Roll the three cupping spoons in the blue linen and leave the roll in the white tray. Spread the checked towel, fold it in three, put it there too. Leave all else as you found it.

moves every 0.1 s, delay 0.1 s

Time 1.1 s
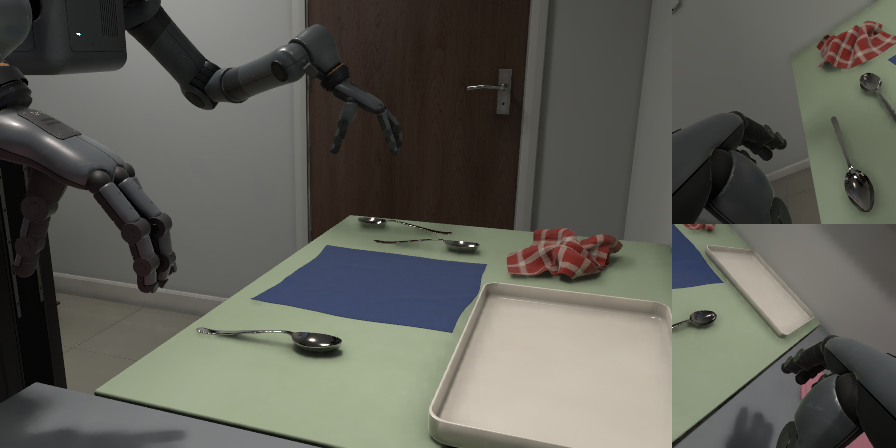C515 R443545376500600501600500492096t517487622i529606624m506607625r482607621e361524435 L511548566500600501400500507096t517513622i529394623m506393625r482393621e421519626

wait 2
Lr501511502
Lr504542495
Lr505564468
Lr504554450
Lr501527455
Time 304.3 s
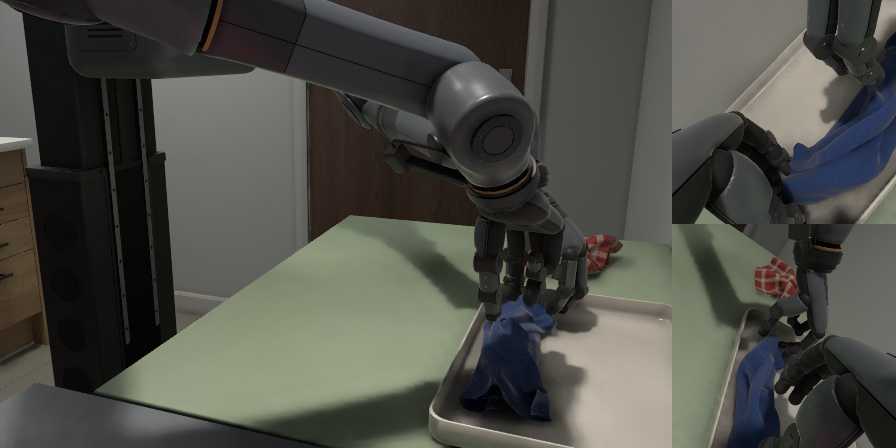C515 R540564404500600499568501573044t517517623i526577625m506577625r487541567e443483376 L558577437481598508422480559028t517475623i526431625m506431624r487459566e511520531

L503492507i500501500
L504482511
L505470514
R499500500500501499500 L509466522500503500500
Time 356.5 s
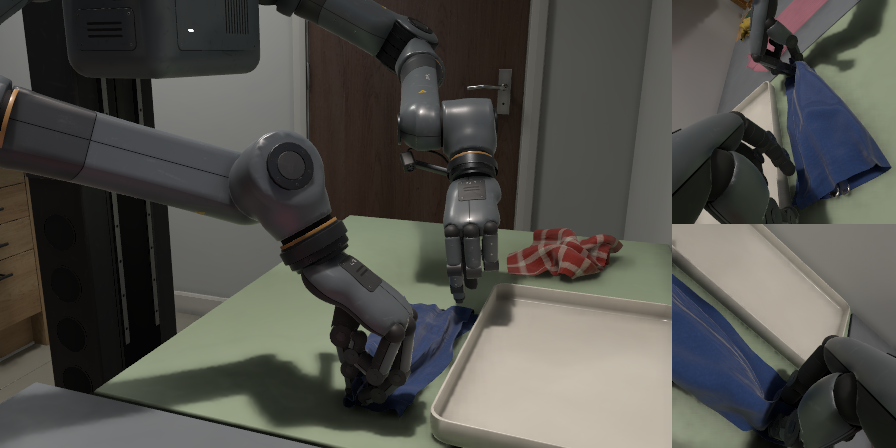C515 R502580389490599504593511465000t515536624i524550625m506550625r486543556e398503384 L537573441508599492519506598021t513478623i526427625m506455574r487460565e529498553

L504497513497499506500t502501500
L504496511497498506500i500501500
L503497510497498505500
Lt501499501i500502500
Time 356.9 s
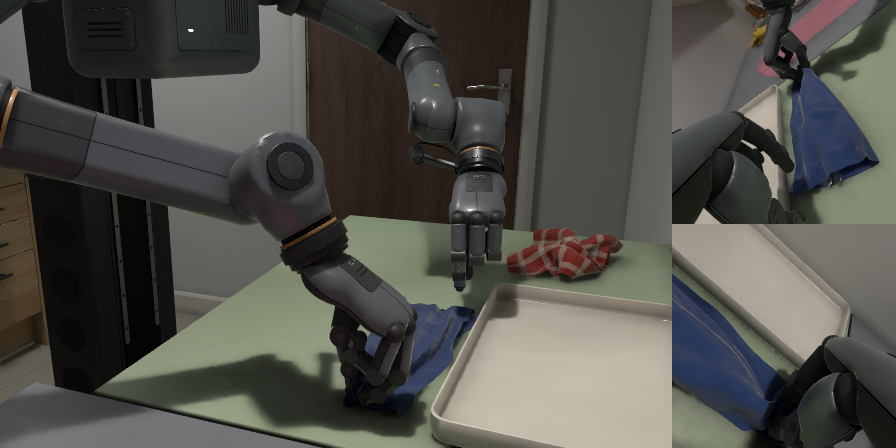C515 R502580389490599504593511465000t515536624i524550625m506550625r486543556e398503384 L539571446500599487516513598022t516480623i526426625m506456575r487460567e529496559

hold
L500500500t501499500
hold
hold
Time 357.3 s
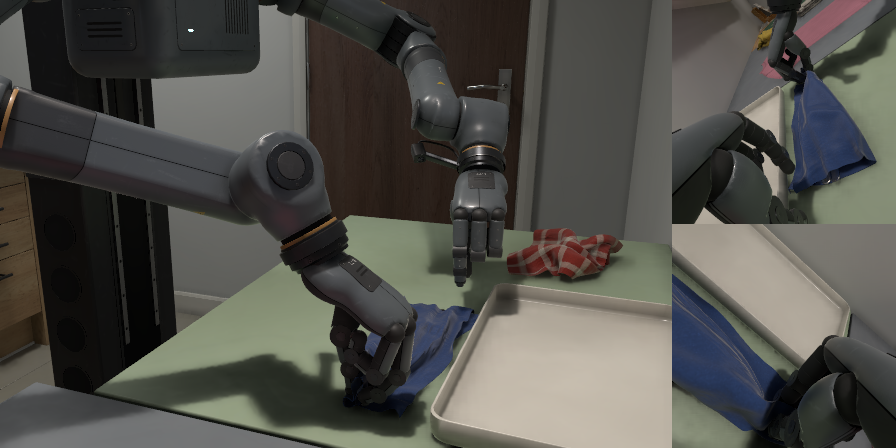C515 R502580389490599504593511465000t515536624i524550625m506550625r486543556e398503384 L539571447498599487515514598021t517479624i526428625m506456575r487460567e529496559

Lt500504501i500495501m500500504
Lt500514502i501484502m500495522
Lt500525500i503473500m500471543
Lt500528498i503473498m500448544
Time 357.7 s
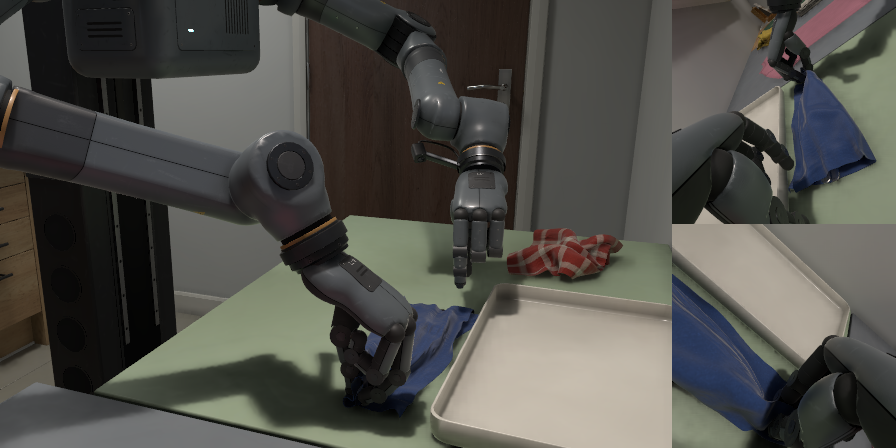C515 R502580389490599504593511465000t515536624i524550625m506550625r486543556e398503384 L539571447498599487515513598043t517492625i527413627m506452597r487460567e529496559

Lt500521497i502482497m500447528
Li501491497m500461508
Lm500481500
hold
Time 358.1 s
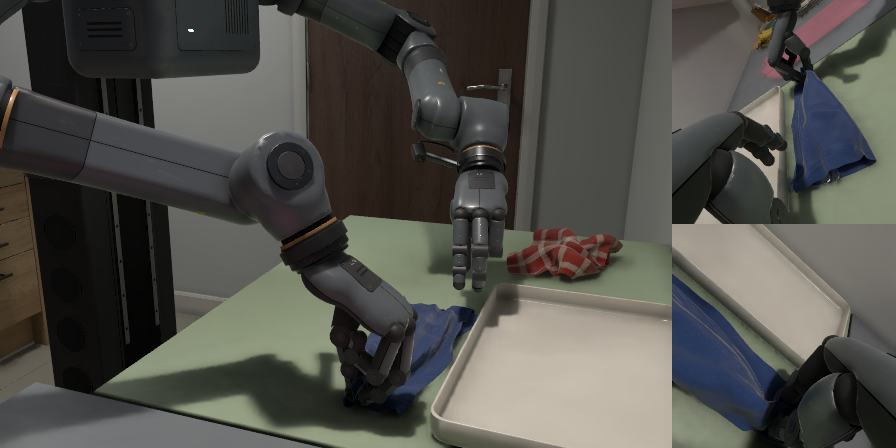C515 R502580389490599504593511465000t515536624i524550625m506550625r486543556e398503384 L539571447498599487515513598096t517512622i529395624m506399625r487460567e529496559

L499500500499500500500t500499501i499506501m500503500
L495498499497501501500t500493501i499512501m500511500
L491496499494502502500t500489501i498516501m500512500
L488494498491502502500t500486501i499513500m500512500
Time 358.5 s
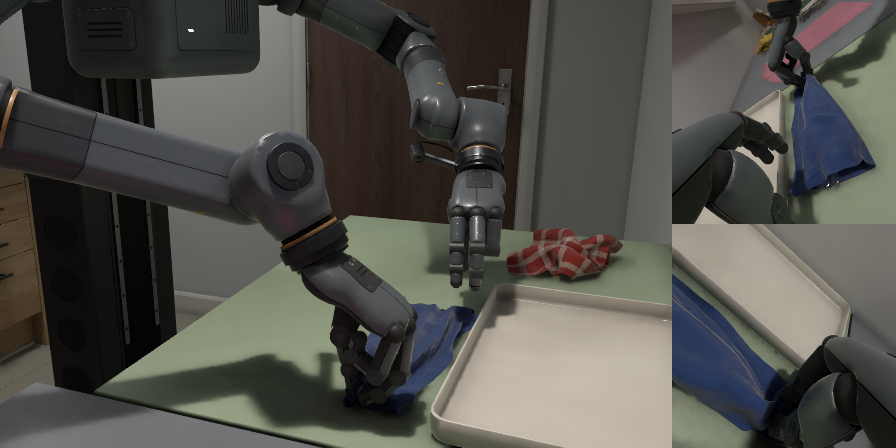C515 R502580389490599504593511465000t515536624i524550625m506550625r486543556e398503384 L537570447497598482517518597086t517507623i528406625m506403625r487460567e528496560

L486493498490502502500i499513500m500512500
L485493497490502502500i499513500m500512500e497501509
L485494498489502502500t500497498i499512500m500512500e497501508
L485496499488502503500t500492500i500505500m500511500
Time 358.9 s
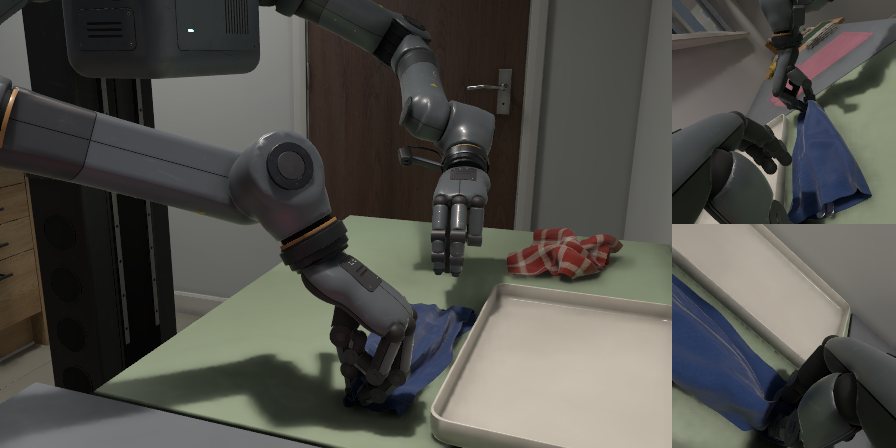C515 R502580389490599504593511465000t515536624i524550625m506550625r486543556e398503384 L531568446494595469519532593062t517497624i527420625m506416625r487460567e527497563

L486500500487502503500t500488500i500503500m500505500
L488505502486501503500t500488500m500504500
L491508504486501503500t500498500i500503500m500502500
L494509506487501503500t501487499i499509499m500509498r500499498
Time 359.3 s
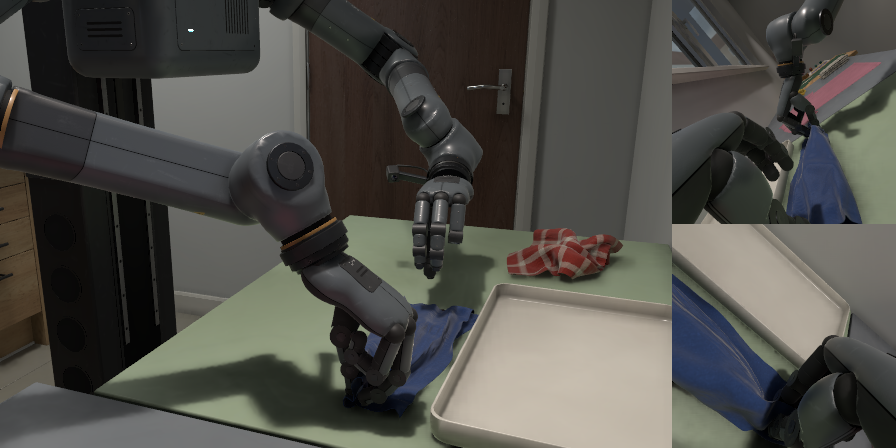C515 R502580389490599504593511465000t515536624i524550625m506550625r486543556e398503384 L525568445488586451519551584044t517485624i526424625m506424625r487460567e522504568

L496510506488500502500t500497500i500501500m500501500r500499500
L497510504492500501500t501490499i500503500m500504499r500500499
L498509502495500501500t500502500i500495501m500496501r500500501
L500509500
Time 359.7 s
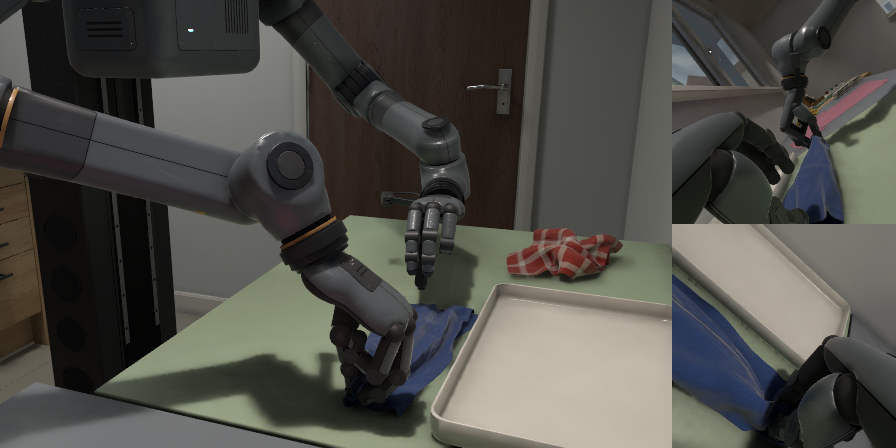C515 R502580389490599504593511465000t515536624i524550625m506550625r486543556e398503384 L523572447486577438517564575033t518478623i526428625m506428624r487460566e506520571

L499509500r500500501
L499508499i500499500
L500507499
L500504500
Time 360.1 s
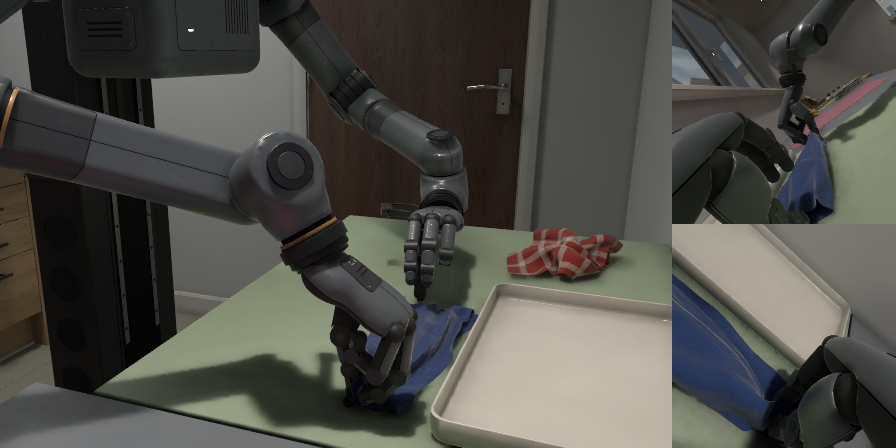C515 R502580389490599504593511465000t515536624i524550625m506550625r486543556e398503384 L523576447485577438517564575039t517481623i526425625m506425625r487460567e504522570

hold
hold
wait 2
L500501500
hold
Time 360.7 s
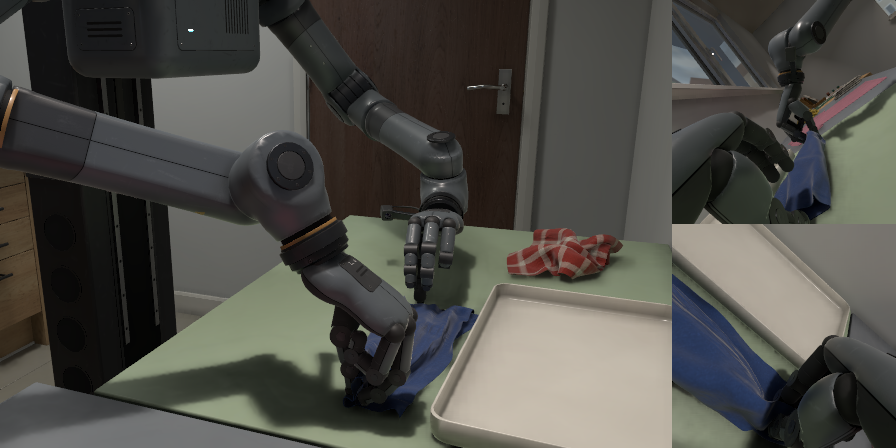C515 R502580389490599504593511465000t515536624i524550625m506550625r486543556e398503384 L523576447485577438517564575039t517481623i526425625m506425625r487460567e504523569

L500502500
hold
L500501500
L500502500
